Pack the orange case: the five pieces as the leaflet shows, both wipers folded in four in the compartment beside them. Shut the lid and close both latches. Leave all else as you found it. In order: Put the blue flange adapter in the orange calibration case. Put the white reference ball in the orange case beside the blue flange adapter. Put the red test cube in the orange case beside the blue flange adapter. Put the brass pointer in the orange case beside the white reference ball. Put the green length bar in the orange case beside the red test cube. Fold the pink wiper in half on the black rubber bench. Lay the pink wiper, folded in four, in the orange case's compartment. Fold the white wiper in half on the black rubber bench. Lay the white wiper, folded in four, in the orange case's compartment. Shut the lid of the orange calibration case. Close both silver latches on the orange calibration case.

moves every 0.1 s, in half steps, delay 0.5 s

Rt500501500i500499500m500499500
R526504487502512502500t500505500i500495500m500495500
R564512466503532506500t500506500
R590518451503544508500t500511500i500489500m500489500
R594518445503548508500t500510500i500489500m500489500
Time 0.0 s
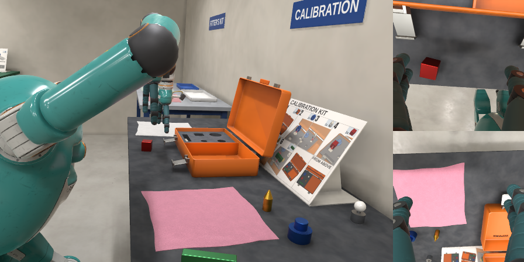C515 R472546471501600500477500597126t500425646i512574647m488574647e481502398 L473577562500600500523500403126t500575645i512426647m488426647e411531603

R592516447503548508500t500509500i500489500m500489500e497524453
R592516449503548508500t500507499i500490499m500490499e496522461
R592518449503546508500t500505500i500489500m500489500e497522470
R592520449503546508500t500505500i500489500m500489500e499520476
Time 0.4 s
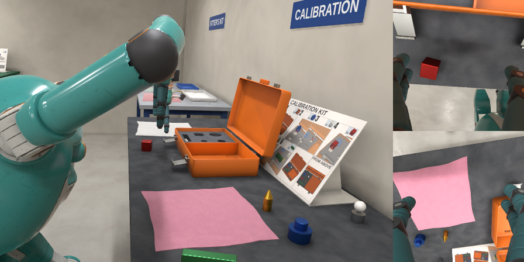C515 R481547466498600502492498600121t500430646i512569647m488569647e482504394 L473577562500600500523500403126t500575645i512426647m488426647e411531603

R592516449505546507500t500506500i500488500m500488500
R592516447506548505500t500508500i500489500m500489500
R592518447506548505500t500509500i500488500m500488500
R590518449508546505500t500509500i500495500m500495500
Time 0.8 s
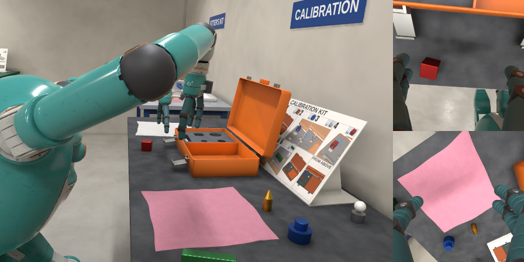C515 R504552453491599507533496594094t500442646i512553647m488553647e481512382 L473577562500600500523500403126t500575645i512426647m488426647e411531603

R590518449508546503500t500509500i500495500m500495500
R590518447508548503500t500509500i500496500m500496500
R590518449510548503500t500509500e509512511
R590520451510548501500t500502500i500497500m500497500
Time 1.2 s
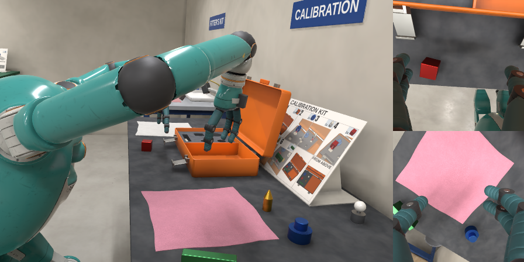C515 R524555441489598515565495576073t500450646i512540647m488540647e482516379 L473577562500600500523500403126t500575645i512426647m488426647e411531603

R589522453508548501500t500507499i500493499m500493499
R587530459508548501500t500503499i500498499m500498499
R581542472508548501500t500509499i500495499m500495499
R574556488508546499500t500500501i500503500m500503500
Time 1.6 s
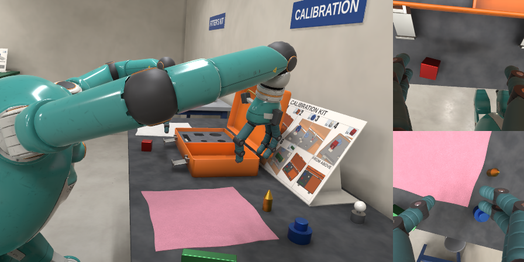C515 R541559431492597524585494552059t500459646i512536647m488536647e484520379 L473577562500600500523500403126t500575645i512426647m488426647e411531603

R556564500508538499500t500499501
R534566504504524498500
R516550502502512498500t500498500
R506522501
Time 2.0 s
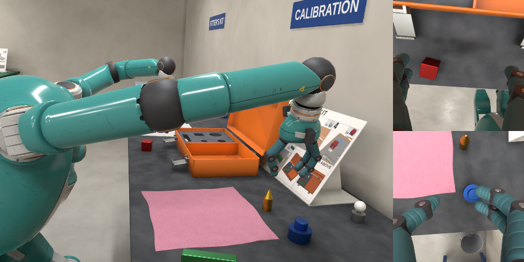C515 R561565422501595532598493517049t500465645i512531646m488531646e488524386 L473577562500600500523500403126t500575645i512426647m488426647e411531603

hold
hold
R500504502
R498524504
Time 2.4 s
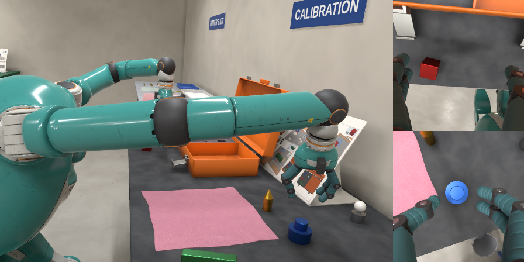C515 R571579421509593535600493493051t500466646i512533646m488533646e493532392 L473577562500600500523500403126t500575645i512426647m488426647e411531603

R495544506e497510486
R498552504
R498552504
R498550502
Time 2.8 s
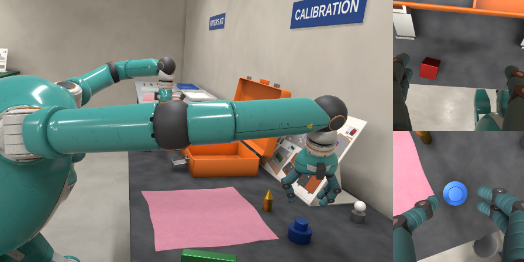C515 R572580421510593535599492492052t500465646i512533646m488533646e493534391 L473577562500600500523500403126t500575645i512426647m488426647e411531603

R500542500
R500524500
hold
hold
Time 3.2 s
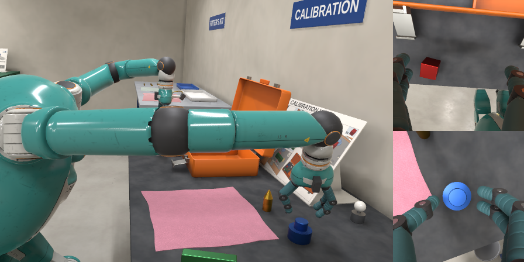C515 R571591423510593535599493492052t500465646i512534646m488534646e492537388 L473577562500600500523500403126t500575645i512426647m488426647e411531603

Rt500505500i500496501m500496501
hold
Rt500506499i500495500m500495500
Rt500506500i500495500m500495500
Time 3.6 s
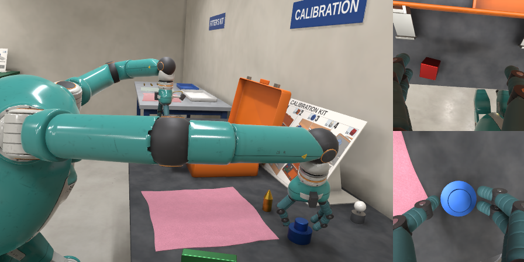C515 R571596423510593535599492492052t500465646i512534646m488534646e492540387 L473577562500600500523500403126t500575645i512426647m488426647e411531603

Rt500505500i500494500m500494500
Rt500505500i500495500m500495500
Rt500505500i500495500m500495500
Rt500505500i500494500m500494500
Rt500505500
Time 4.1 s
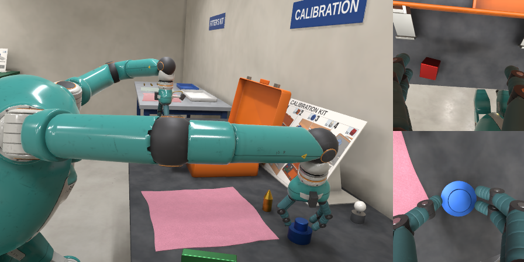C515 R571596423510593535599492492043t500470645i512530647m488530647e492540387 L473577562500600500523500403126t500575645i512426647m488426647e411531603

Rt500505500i500495500m500495500
Rt500501499i500499499m500499499
Rt500507497i500494498m500494498
Rt500513495i500490496m500490496
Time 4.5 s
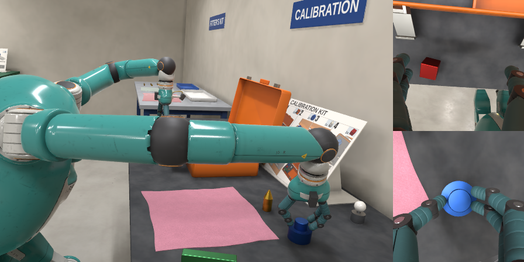C515 R571596423510593535599492492032t500475646i512524647m488524647e492540387 L473577562500600500523500403126t500575645i512426647m488426647e411531603

Rt500517494i500487496m500487496
hold
hold
R500474500
R500450500
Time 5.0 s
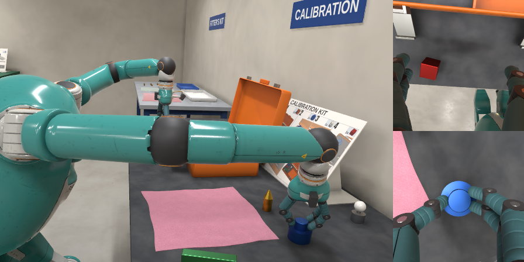C515 R571596423510593535599492492024t500479645i512520646m488520646e492540387 L473577562500600500523500403126t500575645i512426647m488426647e411531603

R500436500
R500436500
R500436500
R500438502
R500442500
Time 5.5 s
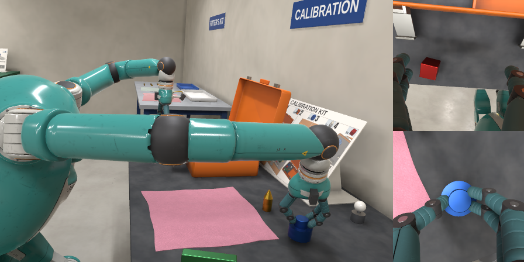C515 R571591423510593535599492492024t500480645i512520646m488520646e492538387 L473577562500600500523500403126t500575645i512426647m488426647e411531603

R500444500
R498466500
R498488500
hold
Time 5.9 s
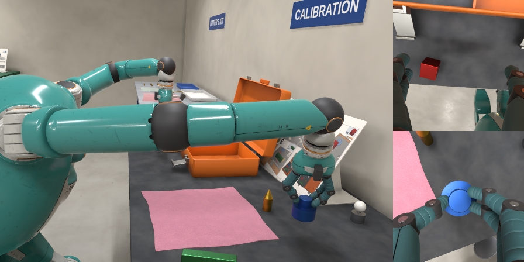C515 R571578423510593535599492492024t500480645i512520646m488520646e492533390 L473577562500600500523500403126t500575645i512426647m488426647e411531603

hold
R487498545500502500500e493486491
R473498590500504500500e491480487
R467498607500506500500e494482497
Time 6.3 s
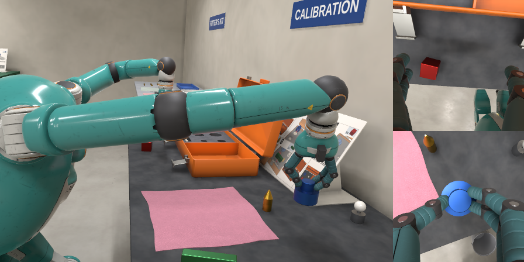C515 R571570423510593535599493492024t500480645i512520646m488520646e492530393 L473577562500600500523500403126t500575645i512426647m488426647e411531603

R467498607500506500500e501486512
R467498607500506500500e502486522
R467498607502506500500e505484533
R467498605502506500500e508488541
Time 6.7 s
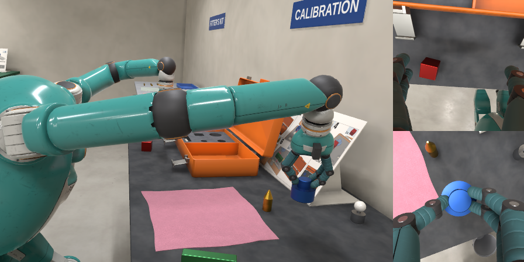C515 R569571429510593535599493491024t500480645i512520646m488520646e492529392 L473577562500600500523500403126t500575645i512426647m488426647e411531603

R467498603500504500500e505488547
R469498603500504500500e504490555
R469498605502506500500e504490561
R467500605500506500500
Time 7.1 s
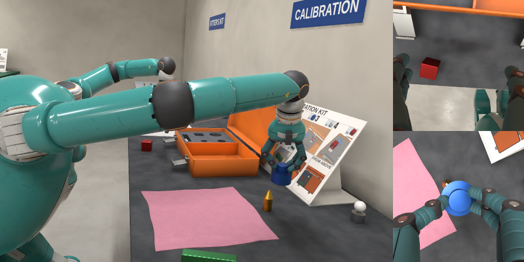C515 R561571456512593534599492486024t500480645i512520646m488520646e492524396 L473577562500600500523500403126t500575645i512426647m488426647e411531603

R467496605500504500500
R467498603500504500500
R472498596502506500500
R482498560
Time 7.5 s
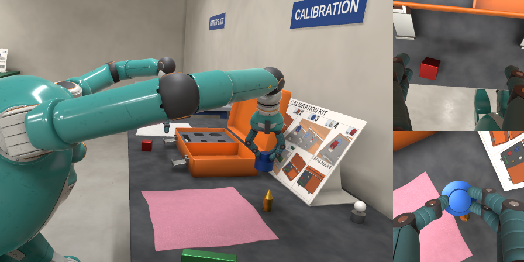C515 R556571476513593534598493483024t500480645i512520646m488520646e493523405 L473577562500600500523500403126t500575645i512426647m488426647e411531603

R494498517
R500498498500500498500
hold
hold
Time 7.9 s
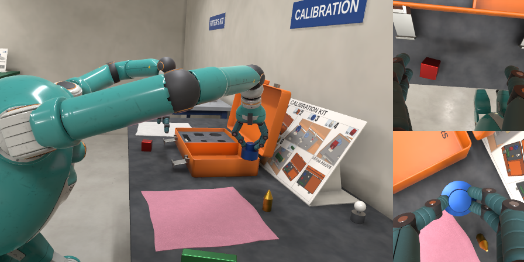C515 R549571499514593533597493479024t500480645i512520646m488520646e493522421 L473577562500600500523500403126t500575645i512426647m488426647e411531603

hold
B502499507
B506498518
B511496531
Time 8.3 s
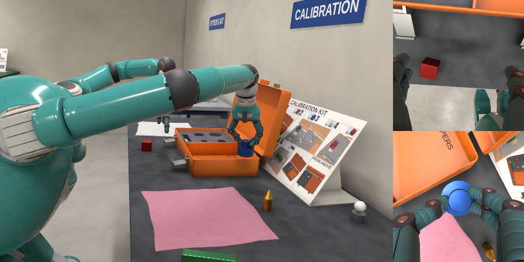C515 R547571504515593534597492477024t500480645i512520646m488520646e492523427 L473577562500600500523500403126t500575645i512426647m488426647e411531603

B515495542
B519494552
B522493561
B524493568
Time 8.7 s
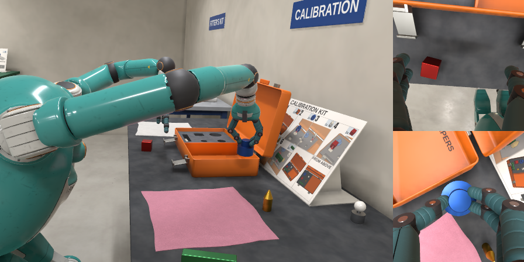C515 R547570508515593534598492480024t500480645i512520646m488520646e494522429 L471576564500600500525500403126t500575645i512426647m488426647e409531604

B525493572
B526493574
B526492575
B526492574
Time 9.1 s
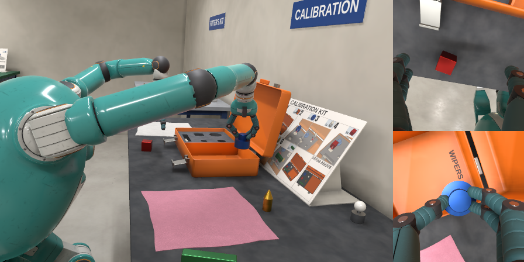C515 R547571529510593536599492493024t500480645i512520646m488520646e503523441 L465577575500600500537500407126t500575645i512426647m488426647e399531606

B524493569
B522494562
B519494555
B516495546
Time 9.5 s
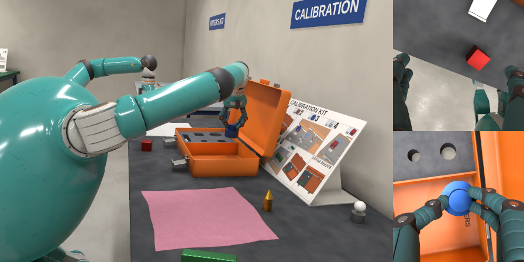C515 R539571569501593537598492518024t500480645i512520646m488520646e519522476 L448577593500600500560500420126t500575645i512426647m488426647e375531606

B512496533
B507497521
B503499509
hold
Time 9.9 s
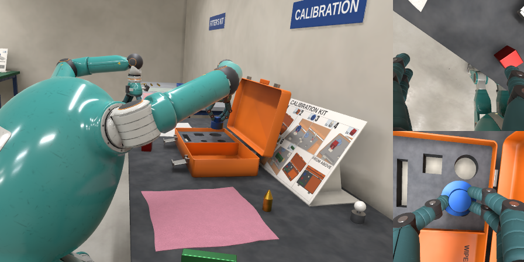C515 R528571596494593536593492535024t500480645i512520646m488520646e524523497 L433577603500600500573500431126t500575645i512426647m488426647e361531603

hold
hold
hold
R532498503
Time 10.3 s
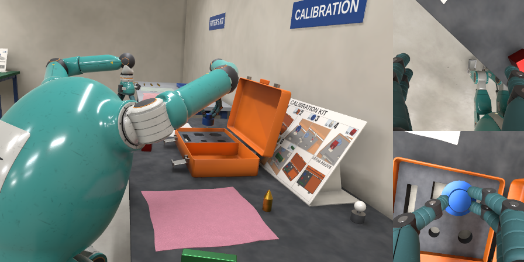C515 R520571608491593536590492543024t500480645i512520646m488520646e525522513 L425577607500600500579500438126t500575645i512426647m488426647e351531600

R560500506
R554516506
R528528503
R510520501
R502504500
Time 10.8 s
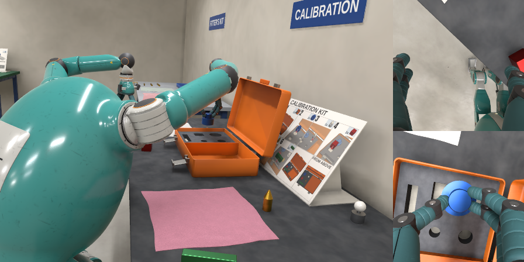C515 R520571608491593536590492543024t500480645i512520646m488520646e525523513 L425577607500600500579500438126t500575645i512426647m488426647e352531600

hold
hold
R500520502498502498500
R500540504496502498500
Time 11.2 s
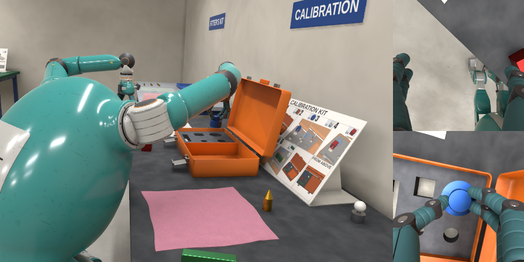C515 R530574609491593536590493543024t500480645i512520646m488520646e525527515 L426577607500600500579500438126t500575645i512426647m488426647e352531600

R500542504496500498500
R500530502
R500524500
R500522500
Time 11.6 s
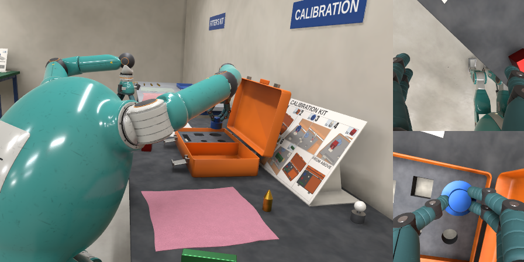C515 R530576609492593535590492543024t500480645i512520646m488520646e525528515 L425577607500600500579500438126t500575645i512426647m488426647e352531600

R500522500
R500522498
hold
R500502500
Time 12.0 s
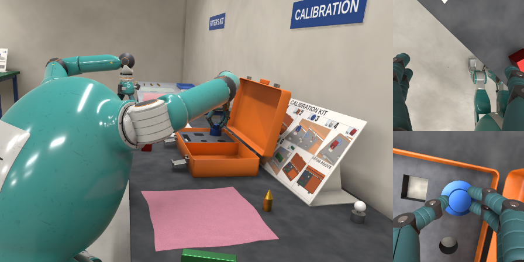C515 R530585610493594534590492543024t500480645i512520646m488520646e525532516 L425577607500600500579500438126t500575645i512426647m488426647e352531600

hold
hold
Rt500511496i500490497m500490497
Rt500504499i500497499m500497499
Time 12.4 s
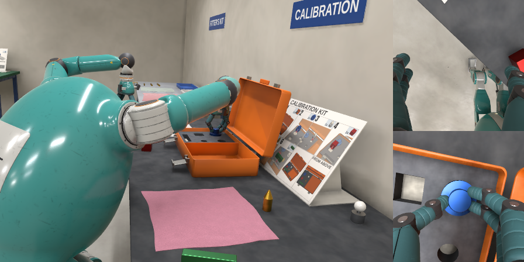C515 R530589610493594534590492543024t500480645i512520646m488520646e526534516 L425577607500600500579500438126t500575645i512426647m488426647e352531600

Rt500499500i500501500m500501500
Rt500498500i500502500m500502500
Rt500497500i500503500m500503500
Rt500496500i500504500m500504500
Rt500493500i500508500m500508500
Ri500506500m500506500
Rt500495500
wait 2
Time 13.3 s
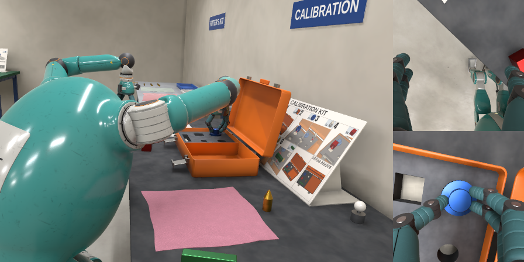C515 R530589610493594534590492543029t500477645i512523647m488523647e526534516 L425577607500600500579500438126t500575645i512426647m488426647e352531600

R500494500e498492502
R500488500e496488500
R500490500
hold
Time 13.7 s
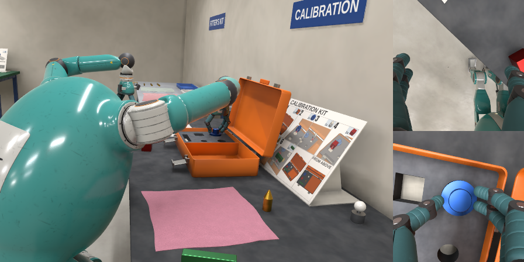C515 R530589610493594534590492543043t500470645i512529647m488529647e526534516 L425577607500600500579500438126t500575645i512426647m488426647e352531600

R500500500
hold
hold
hold
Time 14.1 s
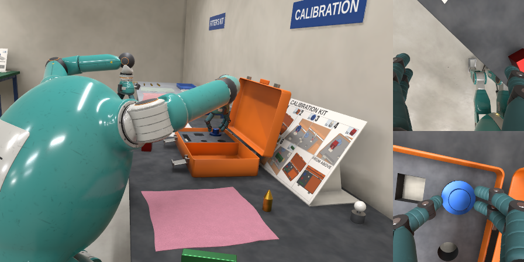C515 R530587610493594534590492543043t500469645i512530647m488530647e526533516 L425577607500600500579500438126t500575645i512426647m488426647e351530600

R500466500t500498500i500502500m500502500
R503436492500498500500t500497500i500503500m500503500
R510436465498492500500
R517454435498486500500
R525474414498482498500e561466420
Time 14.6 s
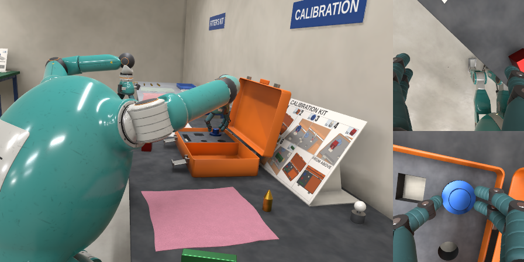C515 R530587610493594534590492543043t500469645i512530647m488530647e526533516 L425577607500600500579500438126t500575645i512426647m488426647e351530600

R528488400496478498500
R529496396494476497500
R529494396496476498500
R529502396494476499500
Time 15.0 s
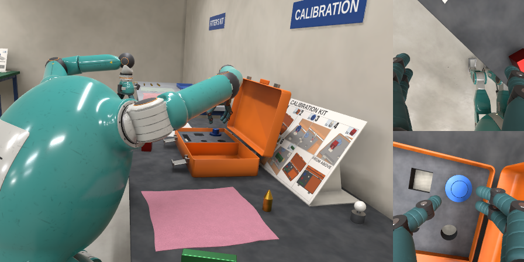C515 R532575603491594533587491548048t500467645i512532647m488532647e530526510 L425577607500600500579500438126t500575645i512426647m488426647e351530600

R529500396494476499500e533496415
R529500396494478497500e525492412
R529500396496478498500
R529500394494476499500
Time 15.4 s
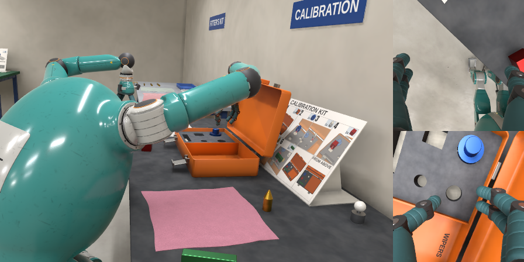C515 R537573583489595529579491561049t500467645i512532647m488532647e540522494 L425576607500600500579500438126t500575645i512426647m488426647e352531600

R529498396494476499500
R529500398496478498500
R529500396496476498500
R529500396494476497500
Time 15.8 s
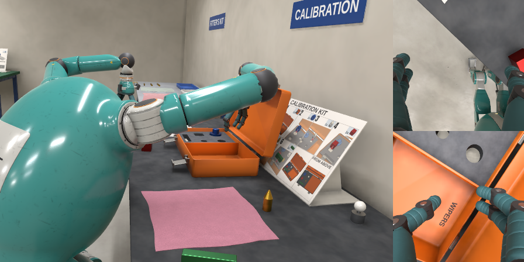C515 R544573557486596524566491575049t500467645i512532647m488532647e549522469 L425577607500600500579500438126t500575645i512426647m488426647e352531600

R529500394494478497500
R529500396496478498500
R529500396496476496500
R529500396496476496500
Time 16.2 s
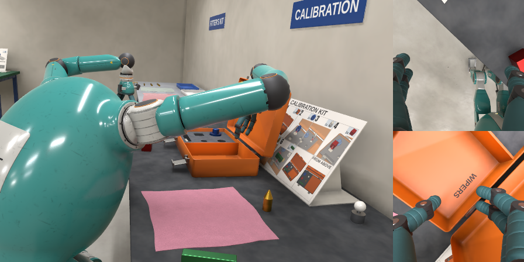C515 R550573537484597519553492584049t500467645i512532647m488532647e551523455 L425577607500600500579500438126t500575645i512426647m488426647e352531600

R529500396498478496500
R529500394498478496500
R529500396496476496500
R527498396496476496500e468514438
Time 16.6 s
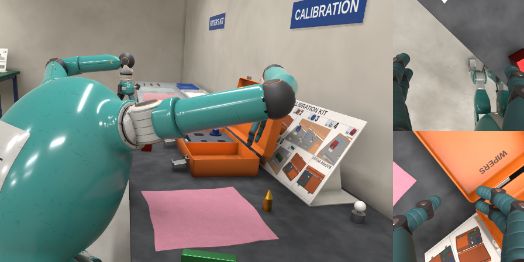C515 R556573513483598513537494593049t500467645i512532647m488532647e549525436 L425577607500600500579500438126t500575645i512426647m488426647e352531600

R527500396498476496500
R529500398498478496500
R529500394496478496500
R529500396498476496500
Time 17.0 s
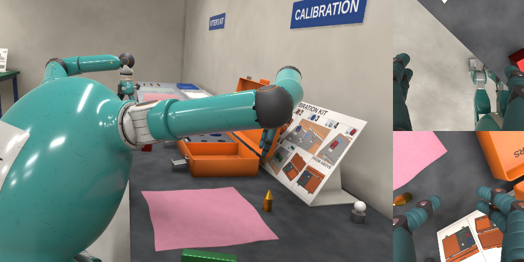C515 R563573487485598508518494598049t500467645i512532647m488532647e541528416 L425577607500600500579500438126t500575645i512426647m488426647e352531600

R529500394499476494500
R527500396499478494500e458492463
R529500396496476496500e459484470
R535500399496474496500e468484479
